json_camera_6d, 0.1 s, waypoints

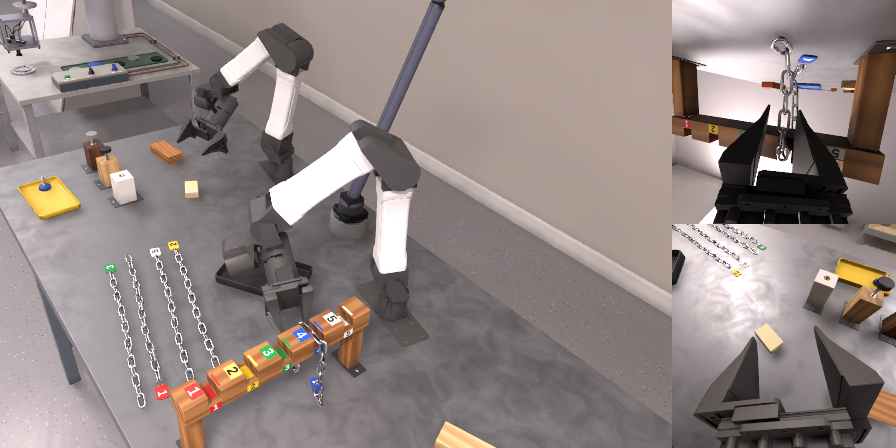R -388 -211 1485, -44 83 -33, -89 -44 8, 75. L -71 214 998, 27 87 -42, 96 -20 20, 35. Camera 839, 8 -81 -58
{"right": {"position": [-0.388, -0.211, 1.485], "rotation": [0.074, -0.330, -0.941, -0.894, -0.440, 0.084], "gripper": 0.075}, "left": {"position": [-0.071, 0.214, 0.998], "rotation": [-0.091, 0.460, 0.883, 0.959, -0.198, 0.202], "gripper": 0.035}}

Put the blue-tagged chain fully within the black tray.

{"right": {"position": [-0.388, -0.211, 1.485], "rotation": [0.074, -0.330, -0.941, -0.894, -0.440, 0.084], "gripper": 0.075}, "left": {"position": [-0.076, 0.220, 0.996], "rotation": [-0.125, 0.464, 0.877, 0.957, -0.176, 0.229], "gripper": 0.035}}
